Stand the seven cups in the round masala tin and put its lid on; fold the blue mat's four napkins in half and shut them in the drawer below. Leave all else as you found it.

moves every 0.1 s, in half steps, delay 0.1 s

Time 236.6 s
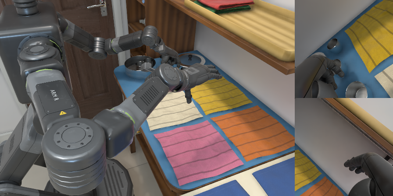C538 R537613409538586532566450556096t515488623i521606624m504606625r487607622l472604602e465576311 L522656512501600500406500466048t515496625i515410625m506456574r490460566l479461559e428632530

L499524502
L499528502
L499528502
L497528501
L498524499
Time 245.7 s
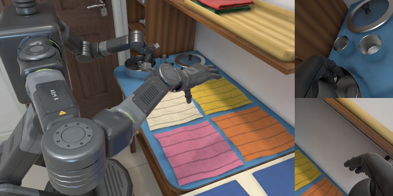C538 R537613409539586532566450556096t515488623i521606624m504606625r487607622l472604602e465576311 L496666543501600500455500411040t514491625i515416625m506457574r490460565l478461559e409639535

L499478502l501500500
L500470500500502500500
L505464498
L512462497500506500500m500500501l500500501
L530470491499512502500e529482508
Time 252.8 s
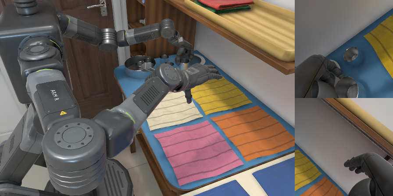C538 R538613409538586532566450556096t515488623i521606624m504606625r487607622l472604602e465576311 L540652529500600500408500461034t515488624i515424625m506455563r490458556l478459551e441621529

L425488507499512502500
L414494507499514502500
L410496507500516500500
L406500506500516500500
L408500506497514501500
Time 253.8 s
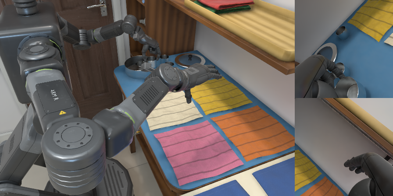C538 R537613409539586532566450556096t515488623i521606624m504606625r487607622l472604602e465576311 L494650532500600500401500487034t515488624i515424625m506455563r490458556l478459551e398627551

L445500502497510501500
L464500502
L481498503500502500500
L493498501500502500500
hold
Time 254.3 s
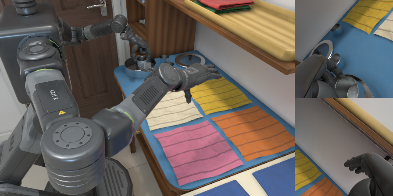C538 R537613409539586532566450556096t515488623i521606624m504606625r487607622l472604602e465576311 L485650533501600500400500492034t515488624i515424625m506455563r490458556l478459551e389624554

hold
hold
hold
L500500500
L502502501
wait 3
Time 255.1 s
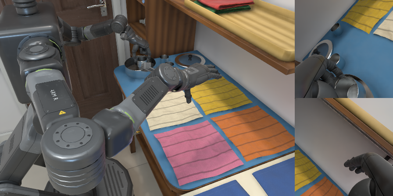C538 R537613409539586532566450556096t515488623i521606624m504606625r487607622l472604602e465576311 L486651533500600500400500492034t515488624i515424625m506455563r490458556l478459551e389624554

L500504500
L498510499
L498520499500498500500
L498528499
L500532500
L500534500
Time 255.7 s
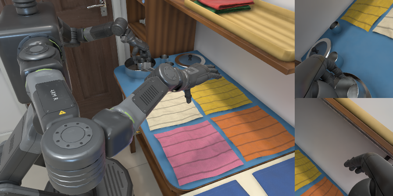C538 R537613409539586532566450556096t515488623i521606624m504606625r487607622l472604602e465576311 L485656532500600500400500491034t515488624i515424625m506455563r490458556l478459551e388626552

L500534500502500501500
L500532500
L500526500
L497520501
L500512500
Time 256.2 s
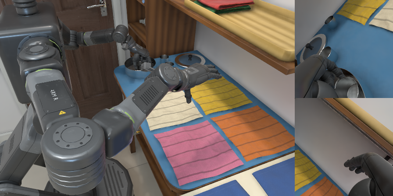C538 R537613409539586532566450556096t515488623i521606624m504606625r487607622l472604602e465576311 L485665532500600500400500491034t515488624i515424625m506455563r490458556l478459551e386629550

L500506500
L500502500
hold
hold
Lt501493500i500506500
Lt500501500i500501500
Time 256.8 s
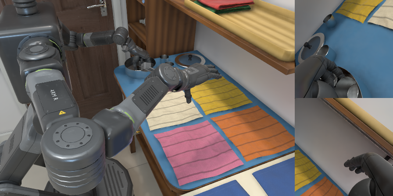C538 R537613409539586532566450556096t515488623i521606624m504606625r487607622l472604602e465576311 L485666532500600501400500491034t515488624i515424625m506455563r490458556l478459551e386629550

Li500499500
Lt500502500i500499500
Lt500502500i500498500
Lt500503500i500497500
Lt500503500i500497500
Lt500501500i500495500m500501505r500502503l500501503
Lt500499500m500501506r500502506
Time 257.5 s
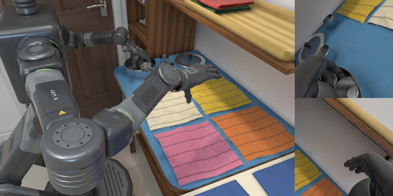C538 R537613409539586532566450556096t515488623i521606624m504606625r487607622l472604602e465576311 L485666532500600501400500491040t515493625i515419625m506455563r490458556l478459551e386629550

Lm500500506r500502506l501503504
Lm500500506r500500503l501501504
Lt500499500m500500505r500500502l501501504
Lr500500502
Lr500500502
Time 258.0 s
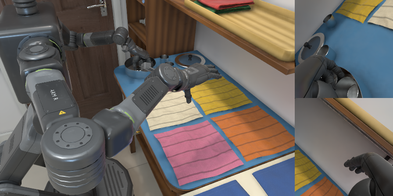C538 R537613409539586532566450556096t515488623i521606624m504606625r487607622l472604602e465576311 L485666532500600501400500491040t515491624i515416625m506456572r490460563l479461558e386629550

Lr500500502
L499496502
L499492502m500500501l500500501
L500482500r500500501
L500472500
L504464506
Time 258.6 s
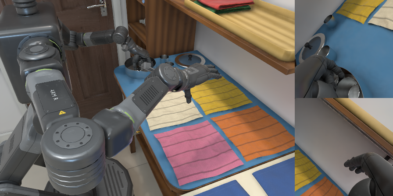C538 R537613409539586532566450556096t515488623i521606624m504606625r487607622l472604602e465576311 L485664532500600501400500491040t515491624i515416625m506456574r490460565l478461559e387628551

L510462513498498499500
L522470525500496500500
L534480538500494500500
L546488550500492500500
L555494560500490500500
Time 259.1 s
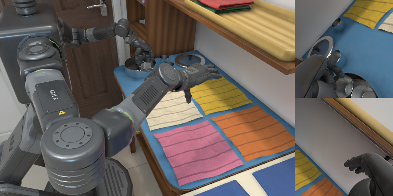C538 R537613409539586532566450556096t515488623i521606624m504606625r487607622l472604602e465576311 L491656539500600500401500487040t515491624i515416625m506456574r490460566l478461559e394626552

L558498564500490500500
L559498566500490500500
L559498566500490500500
L557498566501490498500
L552500561501490498500
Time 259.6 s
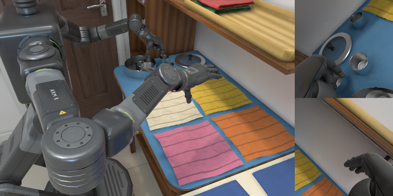C538 R537613409539586532566450556096t515488623i521606624m504606625r487607622l472604602e465576311 L507656556499600499402499478040t515491624i515416625m506456574r490460566l478461559e409624550

L548500555501492498500
L537498542501494498500
L523498527501496498500
L513498516
L504498506501498498500
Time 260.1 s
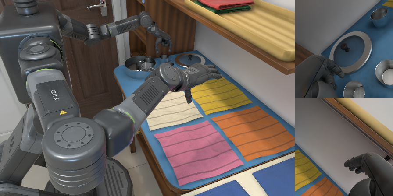C538 R538613409539586532566450556096t515488623i521606624m504606625r487607622l472604602e465576311 L518656568500600499404500473040t515491624i515416625m506456574r490460566l478461559e419620549

hold
hold
hold
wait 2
L498496499
hold
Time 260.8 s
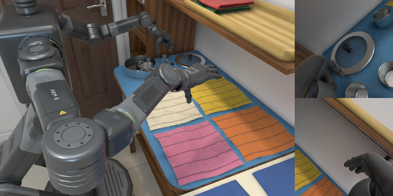C538 R537613409539586532566450556096t515488623i521606624m504606625r487607622l472604602e465576311 L518656568500600499404500472040t515491624i515416625m506456574r490460566l478461559e418620549

hold
hold
L497502501t500506500i500494500
L497508501t500507500i500492500
L498516499
L498522499
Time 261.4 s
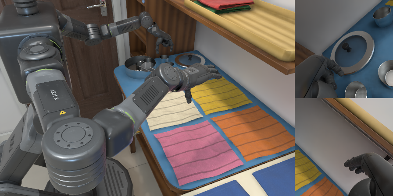C538 R537613409539586532566450556096t515488623i521606624m504606625r487607622l472604602e465576311 L518658568500600499404500472050t515497625i515409626m506456574r490460566l478461559e418621548

L498526499
L498528499
L498528499
L497524501
L498518499
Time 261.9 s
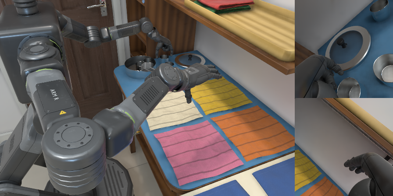C538 R537613409539586532566450556096t515488623i521606624m504606625r487607622l472604602e465576311 L518666568500600499404500472051t515498625i515408625m506456574r490460566l478461559e418624547

L500510500
hold
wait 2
Lt500496500i500504500
hold
Lt500496500i500505500
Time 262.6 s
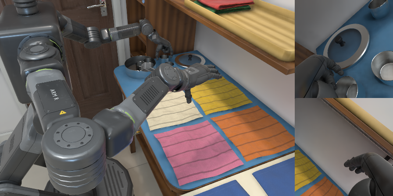C538 R537613409539586532566450556096t515488623i521606624m504606625r487607622l472604602e465576311 L518667568500600499404500472047t515495625i515411625m506456574r490460566l478461559e418624546

Lt500496500i500505500
Lt500496500i500505500
Lt500496500i500505500
Lt500496500i500505500
Lt500496500i500505500
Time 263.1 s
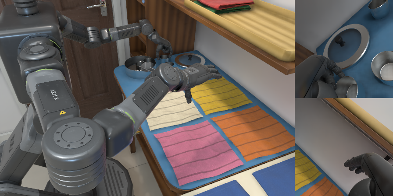C538 R537613409539586532566450556096t515488623i521606624m504606625r487607622l472604602e465576311 L518667568500600499404500472038t515490625i515418625m506456574r490460566l478461559e418624546

Li500505500
Lt500497500i500505500
Lt500498500i500503500
Lt501493499i501507499m500500498r500500498l501499498
Lt500489499i501511499m500500497r500500497
Lm500500497l501499497
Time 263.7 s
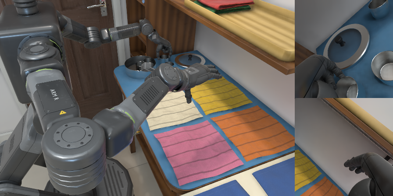C538 R537613409539586532566450556096t515488623i521606624m504606625r487607622l472604602e465576311 L518667568500600499404500472034t515488624i515422625m506456572r490460564l479460558e418624546

Lt500487499i501513498m500500497r500500497
Lm500500497r500500497l500500498
Lm500500497l500500498
Lm500500497r500500497l500500498
hold
L498496499m500500497r500499497l500499498
L498490499
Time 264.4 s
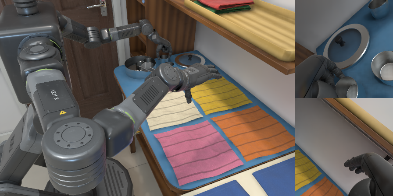C538 R537613409539586532566450556096t515488623i521606624m504606625r487607622l472604602e465576311 L518667568500600499404500472033t515488624i515423625m506456567r490460559l478460554e418624546

L497480501m500500497r500499498l500499498
L499470502
L500460500
L498450499m500499499r500499499l500499499
L490450498
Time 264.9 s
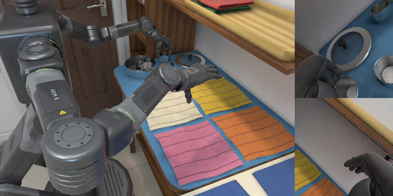C538 R537613409539586532566450556096t515488623i521606624m504606625r487607622l472604602e465576311 L518660568501600500404500472033t515488624i515423625m506456563r490459557l478459552e418622548

L479456498
L466466494
L447476491
L429486487
L417494486501500503500
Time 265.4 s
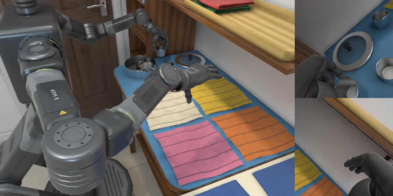C538 R538613409538586532566450556096t515488623i521606624m504606625r487607622l472604602e465576311 L509651566501600500404501472034t515488624i515423625m506455563r490458556l478458551e407621553

L415498485e414494524
L412498486
L419498487
L429498487
L447500491
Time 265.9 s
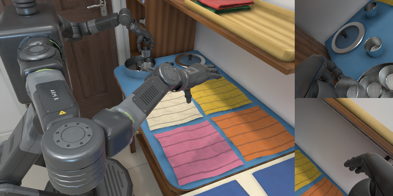C538 R537613409539586532566450556096t515488623i521606624m504606625r487607622l472604602e465576311 L486650563500600501404500472034t515488624i515423625m506455563r490458556l478458551e385618558

L466500494
L482498497
hold
L500498500
hold
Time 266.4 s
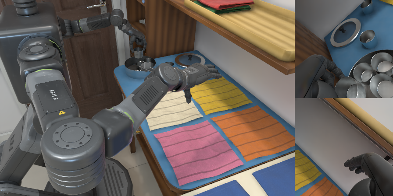C538 R537613409539586532566450556096t515488623i521606624m504606625r487607622l472604602e465576311 L480650561500600500404500472034t515488624i515423625m506455563r490458556l478458551e379616559

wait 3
L500500500500498500500
hold
L500500500
hold
hold
L500504500
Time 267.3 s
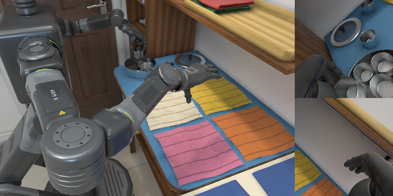C538 R537613409539586532566450556096t515488623i521606624m504606625r487607622l472604602e465576311 L480651562500600500404500471034t515488624i515423625m506455563r490458556l478458551e380616559

L500510500
L502520501
L502528501
L500534500
L500536500
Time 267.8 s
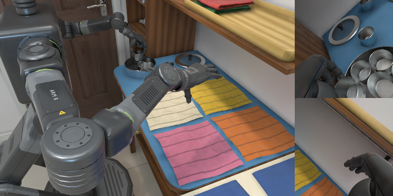C538 R537613409539586532566450556096t515488623i521606624m504606625r487607622l472604602e465576311 L480657562500600500404500471034t515488624i515423625m506455563r490458556l478458551e379619557

L500534500
L500532500
L498526499
L500520500
L499514502
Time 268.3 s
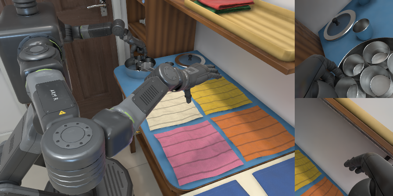C538 R537613409539586532566450556096t515488623i521606624m504606625r487607622l472604602e465576311 L480665562500600500404500471034t515488624i515423625m506455563r490458556l478458551e379622555

hold
L500502500
hold
hold
Lt501490499i501509499r500499500
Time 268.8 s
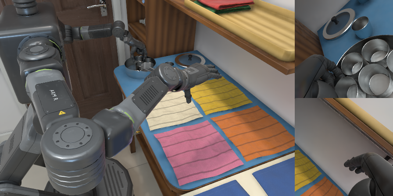C538 R537613409539586532566450556096t515488623i521606624m504606625r487607622l472604602e465576311 L480666562500600500404500471036t515489624i515422625m506455563r490458556l478458551e378622555

Lt500497500i500503500
Lt500501500i500499500r500501500
Lt500501500i500499500r500501500
Lt500502500i500498500
Lt500502500i500498500
Lt500504500i500496500
Lt500502500i500495500m500501503r500501502l500501501
Lt501500500m500501506r500501506l501502505
Lt500499500l500501503
Lm500500506l501502505
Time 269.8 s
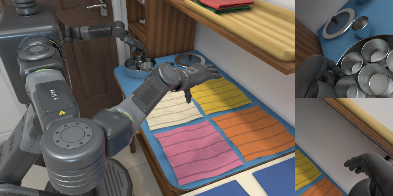C538 R537613409539586532566450556096t515488623i521606624m504606625r487607622l472604602e465576311 L480666562500600500404500471041t515492624i515416625m506456567r490460560l478460554e378622555

Lt500499500m500500506r500500502l501501504
Lr500500502
Lm500500503r500500502l500500502
Lr500500502l500500502
L500498500r500500502
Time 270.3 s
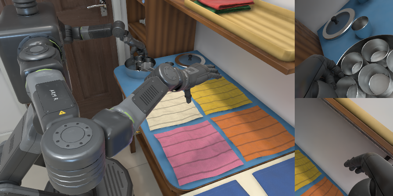C538 R537613409539586532566450556096t515488623i521606624m504606625r487607622l472604602e465576311 L480666562500600500404500471040t515491624i515416625m506456574r490460565l479461559e378622555

L500494500
L500486500
L500476500
L502468501
L507464499
L518464493500496500500
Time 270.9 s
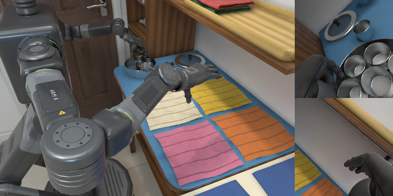C538 R537613409539586532566450556096t515488623i521606624m504606625r487607622l472604602e465576311 L480661562500600500404500471040t515491624i515416625m506456574r490460566l479461560e379620556

L536472487500492500500
L552482481498490499500
L567492476498486499500
L577496472500484500500
L581498469502482501500
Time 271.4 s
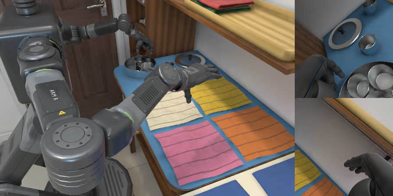C538 R537613409539586532566450556096t515488623i521606624m504606625r487607622l472604602e465577311 L493656557500600499407500462040t515491624i515416625m506456574r490460566l479461560e397626552

L581498469503482499500
L580498471501484498500
L580498471501484498500
L572496474500484500500
L558498477500486500500
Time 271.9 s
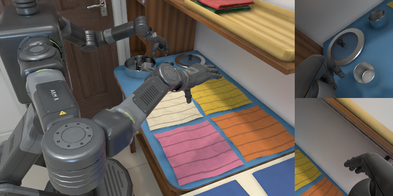C538 R537613409539586532566450556096t515488623i521606624m504606625r487607622l472604602e465577311 L515656549500600500414500448040t515491624i515416625m506456574r490460566l479461560e420628542

L542498483501490498500
L526498489
L510496498501498498500
hold
L497500501
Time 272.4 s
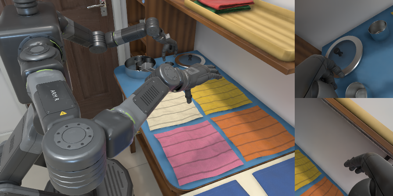C538 R538613409538586532566450556096t515488623i521606624m504606625r487607622l472604602e465576311 L524655545500600500418500443040t515491624i515416625m506456574r490460566l479461560e427627538

hold
Lt500503500i500497500
L498502499t500507500i500493500
L497508501
L497516501
L497524501
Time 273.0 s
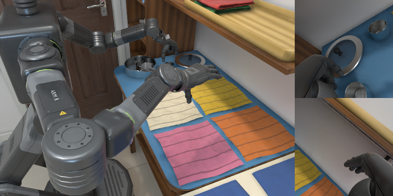C538 R537613409538586532566450556096t515488623i521606624m504606625r487607622l472604602e465576311 L524657545500600500418501443049t515497624i515409625m506456574r490460566l479461560e426628537

L497528501
L497528501
L497526501
L497526501
L497520501
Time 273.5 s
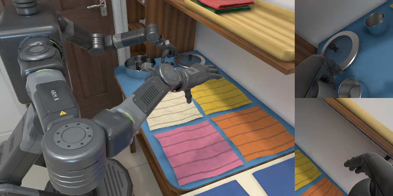C538 R537613409538586532566450556096t515488623i521606624m504606625r487607622l472604602e465576311 L523665545500600500418500443050t515498624i515409625m506456574r490460566l479461560e425630536

L499512502
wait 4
L497498501
hold
L497496501
L497496501
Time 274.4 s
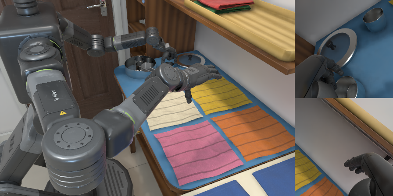C538 R537613409538586532566450556096t515488623i521606624m504606625r487607622l472604602e465577311 L523667546500600500418500443050t515498624i515409625m506456574r490460566l479461560e425631535

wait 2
Lt500497500i501502500
Lt500495500i501504500
Li500505500
Lt500496500i500505500
Lt500496500i500505500
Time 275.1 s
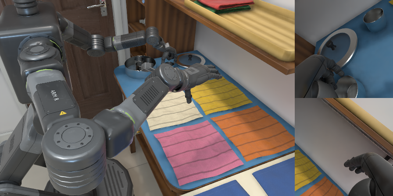C538 R537613409538586532566450556096t515488623i521606624m504606625r487607622l472604602e465576311 L523667546500600500418500443043t515493624i515414625m506456574r490460566l479461560e425631535

Lt500496500i500505500
Lt500496500i500505500
Lt500496500i500505500
Lt500496500i500505500
Lt500497500i500505500
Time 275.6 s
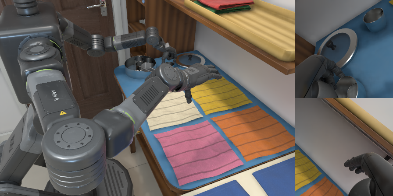C538 R537613409538586532566450556096t515488623i521606624m504606625r487607622l472604602e465576311 L523667546500600500418500443034t515488624i515421626m506456574r490460566l479461560e425631535

Lt500499500i500502500
Lt500494499i500506499m500500498r500500499l500500498
Lt501489499i501510499m500500497r500500497
Lt501488499i501511499m500500497l501500497
Lt501487499i501512499m500500497r500500497
Lm500500497r500500497l501499497
Lm500500497
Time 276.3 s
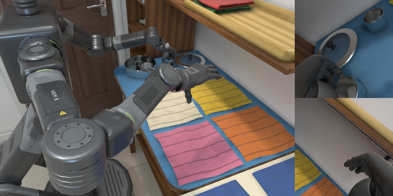C538 R537613409538586532566450556096t515488623i521606624m504606625r487607622l472604602e465576311 L523667546500600500418500443033t515487624i515422626m506456570r491460562l479460556e425631535

Li501512498m500500497r499500497l500500498
Lm500500497r499500497l500500498
L497498501
L497494501m500500497r500499498l500499498
L497486501
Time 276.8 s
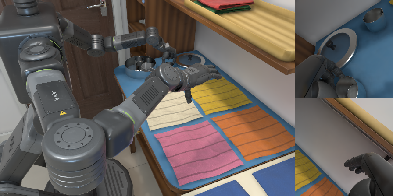C538 R538613409538586532566450556096t515488623i521606624m504606625r487607622l472604602e465577311 L523667546500600500418500443033t515487624i515423625m506456565r490460558l479460553e424631536

L499474502
L499466502m500499498r500499499l500499498
L497456501
L496450500
L488454502499496502500r500499499
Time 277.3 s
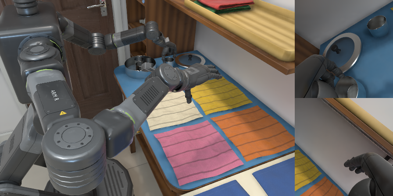C538 R538613409538586532566450556096t515488623i521606624m504606625r487607622l472604602e465576311 L523657546501600500418501443033t515487624i515423625m506455563r490458557l478458551e426628537

L477460503500492500500e492490514
L456470507500484500500e475498518
L440482509500478500500
L426490510499474502500
L416496512499472502500
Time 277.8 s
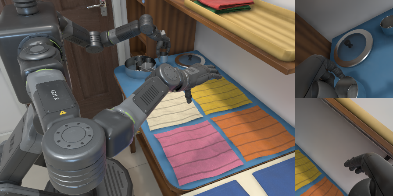C538 R537613409538586532566450556096t515488623i521606624m504606625r487607622l472604602e465576311 L511651547500600500428500430033t515487624i515423625m506455562r490457556l478458551e419629541

L414498513500470500500
L412500512500468500500
L412500512499468502500
L412500512499468502500
L415498511499468502500
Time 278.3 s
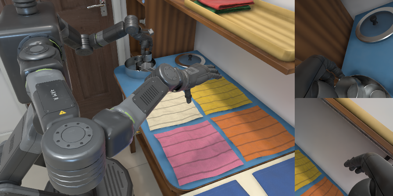C538 R537613409538586532566450556096t515488623i521606624m504606625r487607622l472604602e465576311 L487651551501600500451500413033t515487624i515423625m506455562r490457556l478458551e403634543

L415498511499470502500e449504508
L425500512499472502500e453502508
L440500509499478502500
L457500508499484502500
L474500504499490502500
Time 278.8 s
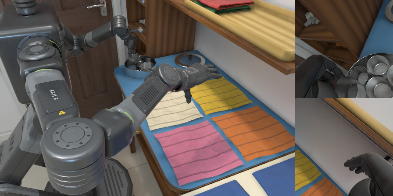C538 R537613409539586532566450556096t515488623i521606624m504606625r487607622l472604602e465576311 L469650553500600500472500404033t515487624i515423625m506455562r490457556l478458551e392635544

L488500502
L496500500
hold
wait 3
L502500501
hold
